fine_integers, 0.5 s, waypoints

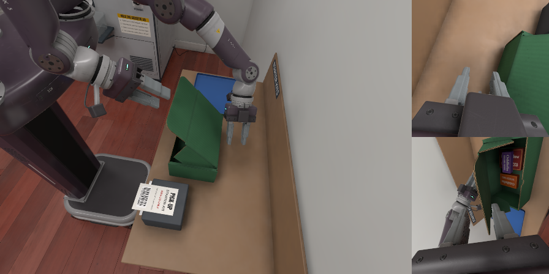R 386 -35 281, 76 26 -59, -62 1 -79, 42. L 624 5 102, 9 -53 -84, -98 -19 1, 40. Base. Camera 520 -401 656, 0 58 -81, 98 14 10
38607,-3497,28146,-16927,15028,-5644,4175,62412,535,10187,20847,-17209,6027,3976,0,0,0

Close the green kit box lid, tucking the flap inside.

38561,-3333,28162,-17091,14802,-5799,4176,62348,259,9977,20848,-17140,6093,3976,-12,-14,-1
